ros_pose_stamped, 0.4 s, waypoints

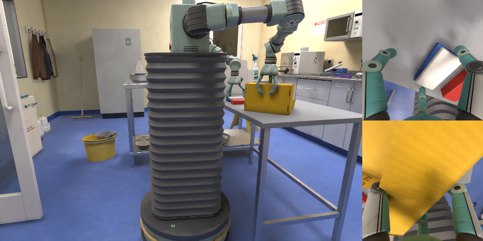R 457 -5 919, -5 -4 -100, -64 -77 7, 46, tips 0 -36 147, 23 16 147, -23 16 147. L 413 435 836, 0 0 -100, 91 -42 0, 132, tips 0 79 146, 58 -34 148, -65 -39 146. Base. Camera -108 -1169 1071, 7 97 -25, 100 -8 -1
right_pose: {position: {x: 0.4570, y: -0.0053, z: 0.9192}, orientation: {x: 0.940, y: -0.339, z: -0.017, w: 0.030}}
right_gripper: {position: 0.0457}
right_thumb: {thumb_x: 0.0000, thumb_y: -0.0364, thumb_z: 0.1467}
right_index: {index_x: 0.0232, index_y: 0.0156, index_z: 0.1471}
right_middle: {middle_x: -0.0234, middle_y: 0.0157, middle_z: 0.1467}
left_pose: {position: {x: 0.4133, y: 0.4350, z: 0.8357}, orientation: {x: -0.842, y: -0.540, z: -0.001, w: 0.002}}
left_gripper: {position: 0.1322}
left_thumb: {thumb_x: 0.0000, thumb_y: 0.0790, thumb_z: 0.1461}
left_index: {index_x: 0.0584, index_y: -0.0339, index_z: 0.1476}
left_middle: {middle_x: -0.0652, middle_y: -0.0386, middle_z: 0.1460}
base: {forward: 0.0000, left: 0.0000, turn_left: 0.000}

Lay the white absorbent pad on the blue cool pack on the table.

right_pose: {position: {x: 0.4570, y: -0.0052, z: 0.9186}, orientation: {x: 0.940, y: -0.339, z: -0.017, w: 0.029}}
right_gripper: {position: 0.0426}
right_thumb: {thumb_x: 0.0000, thumb_y: -0.0349, thumb_z: 0.1467}
right_index: {index_x: 0.0219, index_y: 0.0128, index_z: 0.1461}
right_middle: {middle_x: -0.0232, middle_y: 0.0133, middle_z: 0.1463}
left_pose: {position: {x: 0.4131, y: 0.4343, z: 0.9122}, orientation: {x: -0.842, y: -0.540, z: -0.001, w: 0.002}}
left_gripper: {position: 0.1359}
left_thumb: {thumb_x: 0.0000, thumb_y: 0.0758, thumb_z: 0.1463}
left_index: {index_x: 0.0651, index_y: -0.0377, index_z: 0.1465}
left_middle: {middle_x: -0.0658, middle_y: -0.0382, middle_z: 0.1461}
